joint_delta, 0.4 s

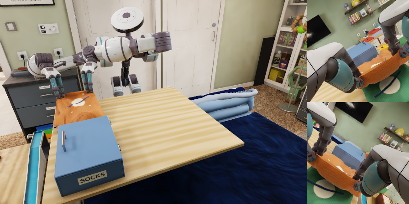R joints 4 73 52 124 77 -50 13, 643 -486 989, 42 12 -90, 88 18 44, 0, tips 17 44 153, 29 61 154, 5 64 155. L joints 142 -6 -93 106 44 -98 108, 629 -343 988, 41 -9 -91, -91 6 -41, 0, tips 23 -46 154, 25 -68 155, 6 -65 154. Torso joints 268. Base. Camera 1668 -309 1407, -84 28 -46, 33 94 -2

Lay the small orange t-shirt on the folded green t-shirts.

R491462501519491499482500t507529489i499480491m502491495 L489485485515484476526499t502470487i504522491m501506496 B500500500
